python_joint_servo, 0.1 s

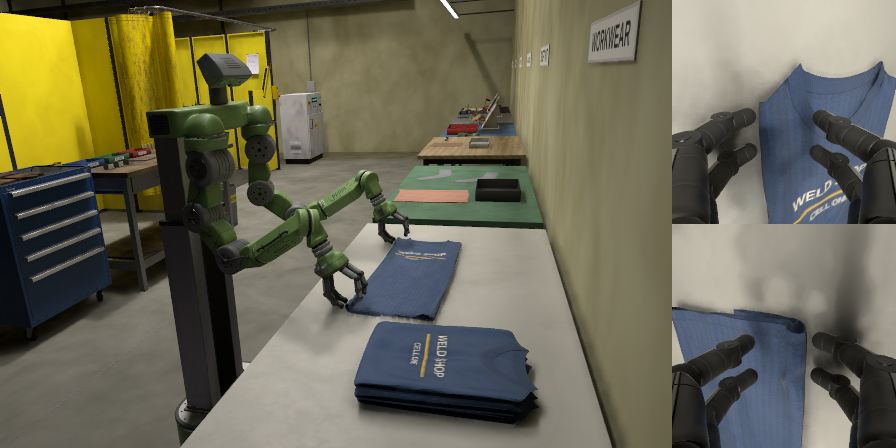R joints 13 -19 48 94 146 114 -44, 533 -284 835, 50 -5 -87, -86 8 -50, 50, tips 18 -33 146, 18 33 147, -18 33 146, -18 -34 147. L joints 18 -5 44 81 154 113 -57, 588 310 834, 50 -4 -87, 86 -8 50, 50, tips 19 33 146, 18 -33 146, -18 -33 146, -18 33 146. Torso joints 619. Base. Camera 862 -1591 1448, -26 93 -28, 97 25 -5
right.servo_j([0.228, -0.326, 0.836, 1.641, 2.553, 1.992, -0.770])
right.gripper.move(0.050)
right.move_thumb(0.018, -0.033, 0.146)
right.move_index(0.018, 0.033, 0.147)
right.move_middle(-0.018, 0.033, 0.146)
right.move_ring(-0.018, -0.034, 0.147)
left.servo_j([0.312, -0.084, 0.765, 1.422, 2.689, 1.972, -0.992])
left.gripper.move(0.050)
left.move_thumb(0.019, 0.033, 0.146)
left.move_index(0.018, -0.033, 0.146)
left.move_middle(-0.018, -0.033, 0.146)
left.move_ring(-0.018, 0.033, 0.146)
torso.move(0.619)
base.move(0.000, 0.000, 0.000)

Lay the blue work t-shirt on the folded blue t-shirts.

right.servo_j([0.228, -0.329, 0.836, 1.643, 2.552, 1.993, -0.771])
right.gripper.move(0.048)
right.move_thumb(0.018, -0.032, 0.147)
right.move_middle(-0.018, 0.032, 0.147)
right.move_ring(-0.018, -0.033, 0.147)
left.servo_j([0.313, -0.090, 0.767, 1.427, 2.688, 1.976, -0.994])
left.gripper.move(0.049)
left.move_thumb(0.019, 0.032, 0.146)
left.move_index(0.018, -0.032, 0.147)
left.move_middle(-0.018, -0.032, 0.146)
left.move_ring(-0.018, 0.032, 0.146)
